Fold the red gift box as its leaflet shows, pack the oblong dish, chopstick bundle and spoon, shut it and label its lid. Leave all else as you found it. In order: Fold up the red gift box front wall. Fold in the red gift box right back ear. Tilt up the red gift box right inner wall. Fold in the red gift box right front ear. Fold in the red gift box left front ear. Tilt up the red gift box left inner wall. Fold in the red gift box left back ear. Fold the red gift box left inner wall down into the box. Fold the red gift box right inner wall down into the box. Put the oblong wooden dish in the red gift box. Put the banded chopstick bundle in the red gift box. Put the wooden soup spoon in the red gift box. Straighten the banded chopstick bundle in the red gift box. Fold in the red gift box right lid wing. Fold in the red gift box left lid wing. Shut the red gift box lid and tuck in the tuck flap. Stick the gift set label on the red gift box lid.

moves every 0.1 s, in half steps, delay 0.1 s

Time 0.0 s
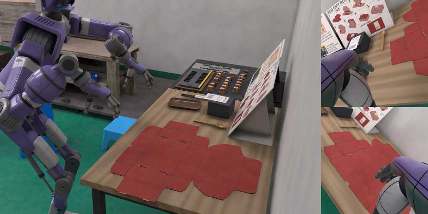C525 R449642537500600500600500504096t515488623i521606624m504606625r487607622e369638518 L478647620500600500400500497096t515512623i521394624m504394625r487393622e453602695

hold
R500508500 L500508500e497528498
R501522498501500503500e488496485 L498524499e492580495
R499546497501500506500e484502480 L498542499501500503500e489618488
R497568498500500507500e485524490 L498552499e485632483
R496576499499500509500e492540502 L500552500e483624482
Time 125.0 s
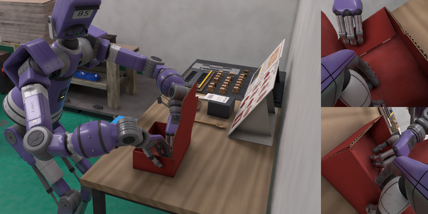C525 R508675506549586488531496595020t514530622i521566624m504565623r488566622e408648486 L517683546500600500514500599028t515477623i521435624m504433624r487430622e496630637

R501518496501500484500t504516496i500493499m500497500r500498500
R502518494507500485500t504517495i500492498m500496499r500498500
R501520491509500487500t504518495i500490498m500495499r500497500
R504520491510500488500t505519494i500488497m500493498
R504520491509502489500i500487496
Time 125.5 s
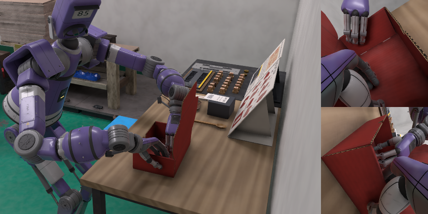C525 R507676505563577489530490595016t513534622i521566624m504564625r488563622e401651487 L517683546501600500513500599028t515476623i521434624m504433624r487430622e496630637

R504520491t506519493i499485496m501491496r500495498
R505518492
Rt507521492i499484495m501490495
hold
Rt507522491i500484495m500490496
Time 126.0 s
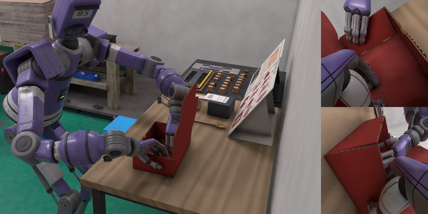C525 R507676505567574491530484594014t513535622i521565624m504564624r487562622e399653487 L517683546501600500513500599028t515476623i521434624m504433624r487430622e496630637

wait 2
R505516492511502498500
R504514491520502491500
R504512491524502489500
R505510489524502489500t509521492m500489495r501494498
R505508492
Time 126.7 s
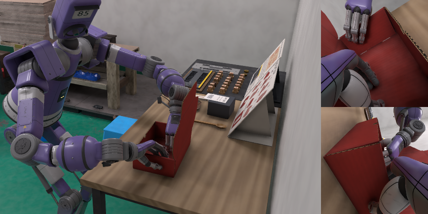C525 R507677505571570500528471591014t512536622i521565625m504565625r487565622e397656489 L517683546500600500513500599028t515476623i521434624m504433624r487430622e496630637

R505508492507502497500
hold
hold
R507506493507502500500t511521492m501487494r500491496
R507504493512502500500t511522491i499484495
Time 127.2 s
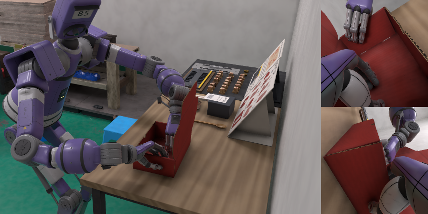C525 R507677505572569503528467590014t512536622i521565625m504565625r488566622e396657490 L517683546500600500513500599028t515476623i521434624m504433624r487430622e496630637

R505504492513500502500
R505502492513500502500
Rt512523491m500486493r501491497
hold
hold
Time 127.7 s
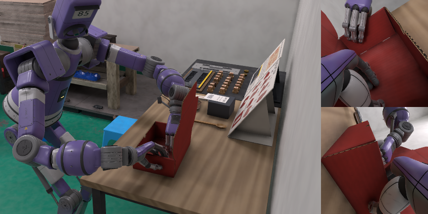C525 R507676505571569509527461588014t513535622i521564625m504565625r488566622e398658491 L517683546500600500513500599028t515476623i521434624m504433624r487430622e496630637

R506504494501502498500
hold
R506506494498504499500
R506506494498504499500
Rt512523491
hold
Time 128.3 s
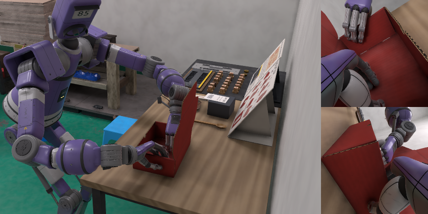C525 R507676505572569506528463589014t514535622i521564625m504565625r488566622e397658491 L517683546500600500513500599028t515476623i521434624m504433624r487430622e496630637

hold
R504504493507502500500
R505502492510500499500
R505498492513500499500
R505496492514500500500t513523491m500486493
R504496491514502500500
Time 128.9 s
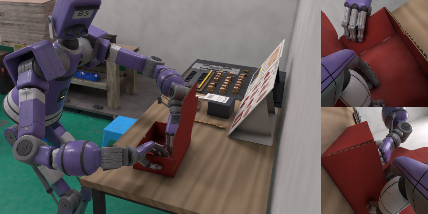C525 R507676505572569509527460588014t515535622i521563625m504565625r488566622e398658491 L517683546500600500513500599028t515476623i521434624m504433624r487430622e496630637

R504496491513502499500
hold
Rt510525489i499488495
hold
hold
R504500493498502503500t505513496i499494498m500493497r500495498
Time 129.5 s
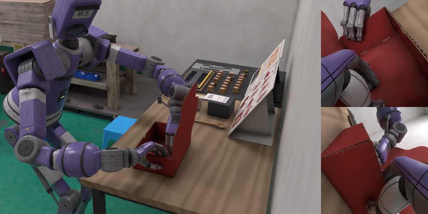C525 R507675504572568514526455585014t516534623i521563624m504564624r488566622e399659492 L517683546500600500514500599028t515476623i521434624m504433624r487430622e496630637

R505500496492502509500t500499500i500500501m500499500r500499500
R504500498486500510500i500501500m500501500r500501500
R506502499483500511500t500498500i500501500m500502500r500502500
R506504502481498514500r500502500e512472482
R505504503480498516500t499498501r500496500
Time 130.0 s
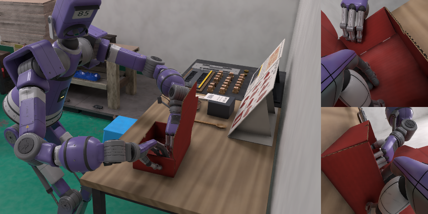C525 R507675505567574507528466590019t516532623i521566625m504566625r488567622e400655489 L517683546500600500514500599028t515476623i521434624m504433624r487430622e496630637

R504506505480498516500t500503500i500496499m500499500r500493500
R504506505482498517500t500506499i500495499m500498500
R505506503482498517500t500504499i500497499m500499500r500499500
R504506505484498518500t500498500i500501500m500502500r500504500
R506510506488500523500t501494501i500503501m500503501r500507499
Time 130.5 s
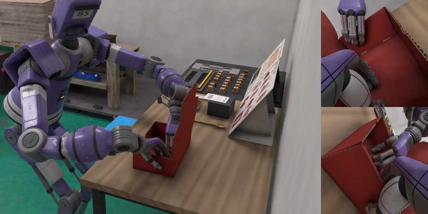C525 R508676505554584492530490595019t514531624i521565625m504565625r488562622e405649486 L517683546500600500514500599028t515476623i521434624m504433624r487430622e496629637

R506512506491500528500t501494501i500504501m500503501r500506499
R507512504495500533500t501495500i500503500m500503500r500505500
R508512503498500537500m500502500
R508514503499500535500t500498500i500502499m500502500r500503500
R506512502499500531500t500504500i500499500m500497500r500497500
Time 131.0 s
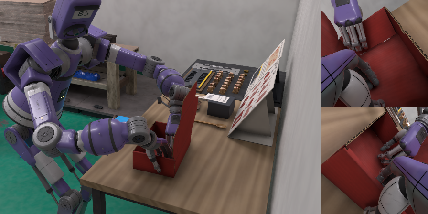C525 R508679507528595487531504595032t515523624i521571625m504570625r488570622e417644488 L517683546500600500514500599028t515476623i521434624m504433624r487430622e496629637

R505508496501500517500t500505500i500501500m500495500r500495500
R501504491505500503500t500501500m500501500
R499502490511500498500t501512497i500494499m500498499
R500502488512502496500t502524492i500486496m500494497
R500500488515502495500t503531487i499481494m500490496r500494498
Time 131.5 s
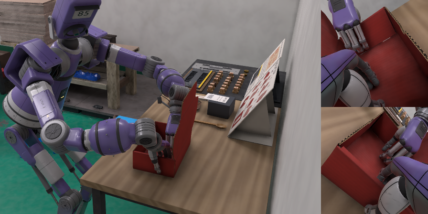C525 R507680506519598492530502595024t516529623i521569625m504569625r488567622e423642490 L517683546500600500514500599028t515476623i521434624m504433624r487430622e496629637

R499500490515500495500t503527489i499483495m500490497
R499498490518500495500t503526489i499482495m501489497
R500496493519500493500t503525490i500483495m501490497r501494498
R502494494518500495500t503524490i500485495m500490497
R501492496515500495500t503524490i500487496r500498500
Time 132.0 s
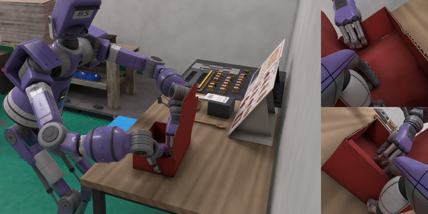C525 R507681504524597507530486594004t516539621i521558623m504560623r488561620e421644490 L517683546500600500514500599028t515477623i521435624m504433624r487430622e496629637

R501494498515500495500t503524489i499489496m500494498
R501494498512500496500i499488496m501493498r500498500
R503496499507500497500t503525488i499486495m501491497r500496499
Ri500486495
Rt503526488m500490496
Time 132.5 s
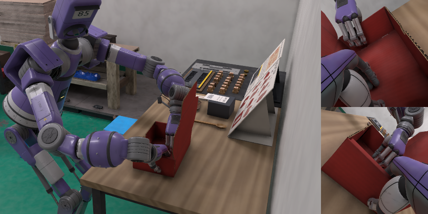C525 R506680504527595516529477593004t515540622i520558624m504560624r488562621e420645490 L517683546500600500514500599028t515477623i521435624m504433624r487430622e496629637

Rr500496499
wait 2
R503500502490502493500t503522490i499489496m500491496
R502502504478504486500t502520492i499491497m500492497
R501502506475506479500t502518493i500492497m501493497
R499504504480506475500t502517494i500493498
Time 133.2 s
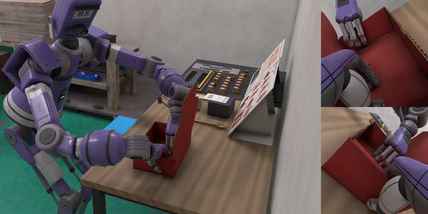C525 R507680504532595508529482594004t515539623i520558624m504559625r487561621e417646489 L517683546500600500514500599027t515476623i521435624m504433624r487430622e496629637

R501504503488506471500t501516494i500495498m500494497
R501504503493506467500e448518492
R502504501495506463500i500496499
R502504501497504465500t500515494i500497499
R502504501500504464500
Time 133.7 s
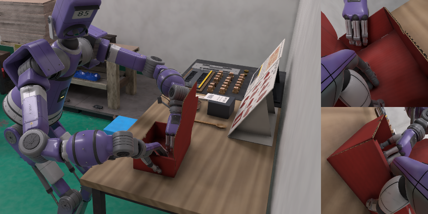C525 R507680504556583495530485594005t516538623i521557624m504558625r487560621e404651487 L517683546501600500513500599027t515476623i521435624m504433624r487430622e496630637

R502506501500506467500
R500510500499506476500i500499500m501495497
R500516500496504483500t498517493
R500522500496500488500
R499526502496500488500t497517494
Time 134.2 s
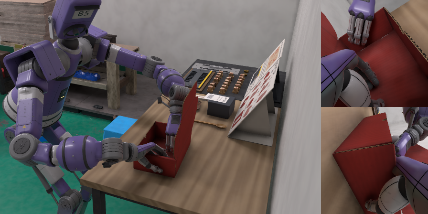C525 R508679504572569492531479593006t517536624i521556624m504558624r487561621e396656489 L517683546500600500513500599026t515475623i521435624m504433624r487430622e496630637

R499526502 Lt500495500i500500501m500499501
Rt500518494i499495498m500496499r500498499
hold
Lt500496500i500499500
Ri500496498 Lt500497500i500498500m500499500
Lt500498500
R501522503495496492500t501521491i500494497 Lt500500501i501497501
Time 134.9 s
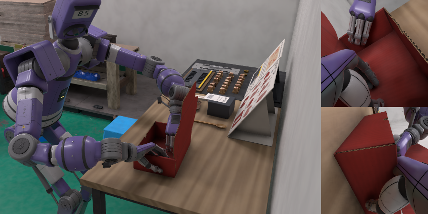C525 R508680504572568490532479592006t517536624i520556624m504559625r487562622e395656489 L517683546501600500513500599026t515475623i520434624m504432625r487430622e496630637

R503512502489492502500t502527487i500490496m500493497r501496499 Lm500499501
R508500503483490511500t502522491i500492497m500494497r501497499 Lt500499501
R508498503487494506500t500507498i500497499m500498499r500499500
Rt499499501i499500500m500501501r499502500 Lt500499500
Rt499498500i499501500m500502501r499503500
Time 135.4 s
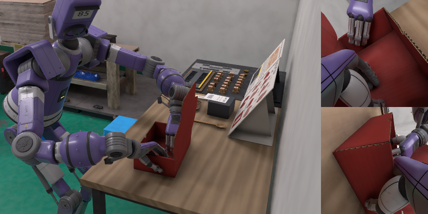C525 R508679504568573487530489595005t518537624i521556624m504558624r488561621e399653487 L517683545501600500514500599027t515475624i521434625m504432625r487430622e496629637

R503502499t499499499i500502500m500503500r500504500 Lt500500501m500498500
Rt499499499i500503500m500503500
Ri500502500r500500501 Lt500501501
Ri500499500r500499500
R501502498501500503500t500499500i500499500m500502500r500501500 L498524503t500501500
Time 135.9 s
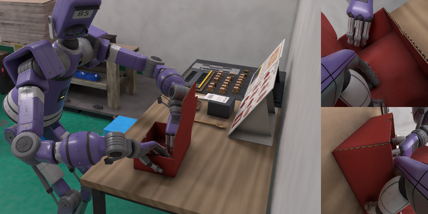C525 R508679504569571487529489595013t517533624i521559624m504562625r487564622e398653488 L517683546501600500514500599028t515475624i521434625m504431625r487430622e496629637

R503490499498500513500r500501500 L498496503t500502500i500496500m500499500r500499500
R503476499496498524500i500501500 L498464503i500495501m500498501
R500466500496498531500t499498500i500503501m500501500 L497420508497496501500t500503501i500496501r500498500
R497464501499498535500t499498500i500505501 L492398516500490500500m500498500e511448531
R498460499502500537500t499498500m500501500 L490402527500486500500t500501500i500499500e510446540
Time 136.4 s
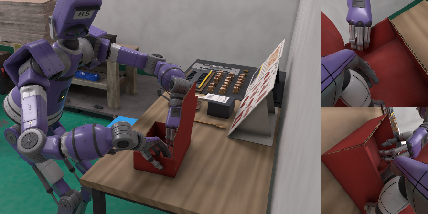C525 R508675504558580486529495595015t516531624i521559624m504564625r487565622e404649486 L517675546500600500513500599033t515477624i521429626m504429626r487428622e497626639

R498460499505500537500i500503501 L489420538499482502500e505456551
R496462499509500534500 L492442564499476502500
R494458498509502534500 L492454590497470501500
R488456497510504533500 L493470605497466501500
R483458496509506530500t500496500i500504500m500503500r500503500 L498484606497466501500
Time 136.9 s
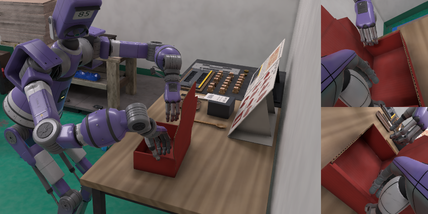C525 R506664504526596492530500595019t515530624i521564625m504565625r487565622e418639485 L514654563501600498490502599035t515478624i521428626m504428625r487427622e497616657

R477462488511510524500t500491500i500509500m500509500r500509500 L499496604499466502500
R470464480511514519500t500490500i500510500m500510500r500510500 L500500603500464500500e452488600
R457462467514522516500 L502502604500462500500e445484596
R448464459513528513500t500498500i500501500m500501500r500501500 L502502604498464499500
R440468454511532509500t500495500i500505500m500505500r500505500 L501506605500462500500
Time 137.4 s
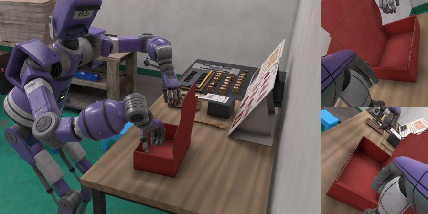C525 R498654500508600499541497591039t515520624i521574625m504575625r487575622e420632483 L514653588502600497461504592035t515478624i521428626m504428625r487427622e486613684

R438474455507532507500t500494500i500506500m500506500r500506500 L503504602500462500500
R435480453504532505500m500505500e417482470 L506504601498462499500
R432482451499534504500 L506504601499462497500
R424482448497536505500 L505506603501462498500
R424486448497534505500 L503506602500462500500
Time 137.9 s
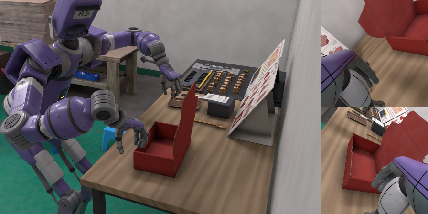C525 R481647488503600503567496574051t515514624i521580625m504580625r487581622e399628476 L515654616504600496431506572035t515478624i521428626m504428625r487427622e466610704

R433488452498530503500 L504508596498464499500
R442490457498528503500 L504512596499464497500
R464494474498518503500 L503520595498462499500
R487498491 L502532597498462499500e435486520
R500500500500500500500 L504540589500464500500e448492514
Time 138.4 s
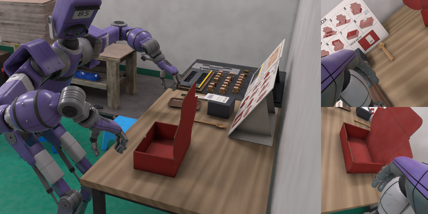C525 R464644476500600500584500554051t515514624i521580625m504580625r487581622e377619473 L516657645507600497409508541035t515478624i521428626m504428625r487427622e445605715

L503538576501470498500e457494510
L500526548501480498500
hold
L502500501
hold
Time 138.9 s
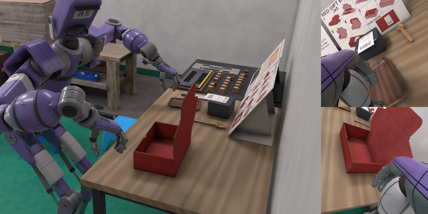C525 R464644477500600500584500554051t515514624i521580625m504580625r487581622e377619473 L517664658509600498403509524035t515478624i521428626m504428625r487427622e436603717

L500500500
hold
R498500499
R497498501
hold
R500500500
hold
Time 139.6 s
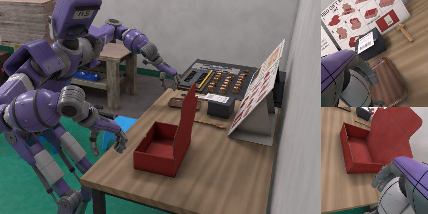C525 R464644477500600500584500554051t515514624i521580625m504580625r487581622e377618473 L517664658509600498403509524035t515478624i521428626m504428625r487427622e436603717

hold
L506532499
L509564497
L508574498
L504562501
L500552500
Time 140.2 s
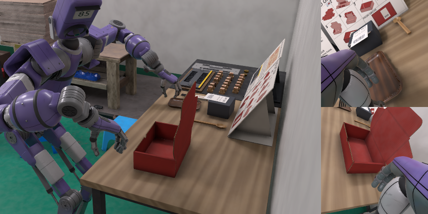C525 R464644477500600500584500554051t515514624i521580625m504580625r487581622e377618473 L519676658508600498403508524035t515478624i521428626m504428625r487427622e440605716

L500538500
L500522500
hold
hold
Lt500497500i500503500m500503500r500503500
Lt500495500i500505500m500505500r500505500
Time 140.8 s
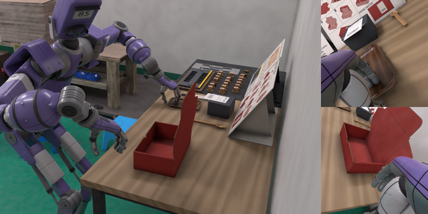C525 R464644477500600500584500554051t515514624i521580625m504580625r487581622e377618473 L519683658509600498403509524035t515478624i521428625m504428625r487427622e444606715

Li500506500r500505500
Lt500496500i500506500m500505500r500505500
Lt500496500i500506500m500505500r500505500
Lt500496500i500507499m500505500r500505500
Lt500496500i500508499m500505500r500505500
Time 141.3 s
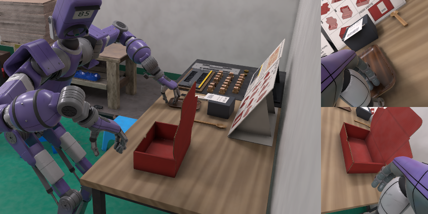C525 R464644476500600500584500554051t515514624i521580625m504580625r487581622e377618473 L519682658509600498403509524022t515472624i521434626m504435625r487435622e444606715

Lt500496500i500507499m500505500r500505500
Lt500496500i500505500m500505500r500505500
Lt500496500i500505500m500505500r500505500
Lt500501500i500506500m500505500r500505500
Li500507499m500505500r500505500
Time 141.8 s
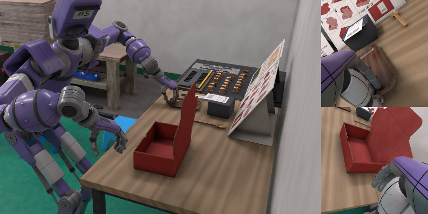C525 R464644476500600500584500554051t515514624i521580625m504580625r487581622e377618473 L519682658509600498403509524010t515467625i521441626m504443625r487443622e443606715

Lt500498500i500507499m500503500r500505500
Lt501485496i499508496m500502498r500503500
Lt503474491i498513494m500505497r500503500
Lt504467485i498516492m501507496
Lt504470486r501506497
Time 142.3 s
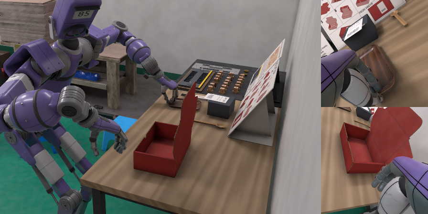C525 R464644477500600500584500554051t515514624i521580625m504580625r487581622e377618473 L518682658509600498403509524001t515464624i521448624m504448624r487449622e443606715

Lt503470486m500508497r502507497
L499502497499500502500t502469485m500507497
Lm500506497r501505498
hold
hold
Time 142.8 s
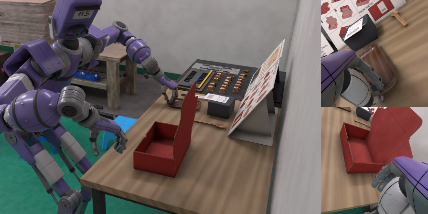C525 R464644477500600500584500554051t515514624i521580625m504580625r487581622e377618473 L519682658508600498403509524000t517464624i527450624m504450624r488451622e443606715

L500502500
Li493515492r501505497
hold
hold
Li500516493r501504498
L500502500
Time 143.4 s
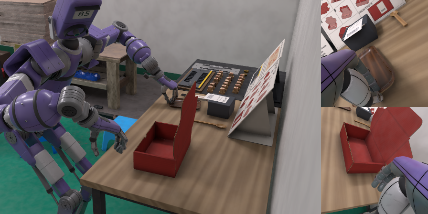C525 R464644476500600500584500554051t515514624i521580625m504580625r487581622e377618473 L519682658508600498403509524000t516463624i518449624m504450624r488452621e443606715

hold
hold
L498480499499500494500
L497456501497500486500
L496434502495500475500
L494424501492500468500t500470486i499517492r501503499e436494514
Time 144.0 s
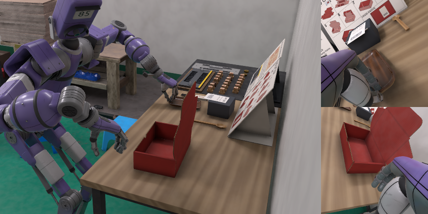C525 R464644477500600500584500554051t515514624i521580625m504580625r487581622e377618473 L519678658513599497404514524000t517463624i521448625m504450624r488452621e440605716

L496418499492500468500t500471486i499518490
L497418501493500474500
L498424499495506485500t499475488i500522489m501508495r500502499
L501432498497512493500
L502440497498518499500
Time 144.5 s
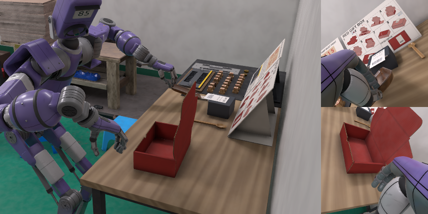C525 R464644477500600500584500554051t515514624i521580625m504580625r487581622e377618473 L518657658536593491410537524000t518459623i520445626m504448625r488453621e426602718

L503444495498526499500
L503450495498530499500t497476488i499523489m500509495
L504456493500530500500e505418482
L509462497500526500500e508454488
L509470494498526499500e504524505
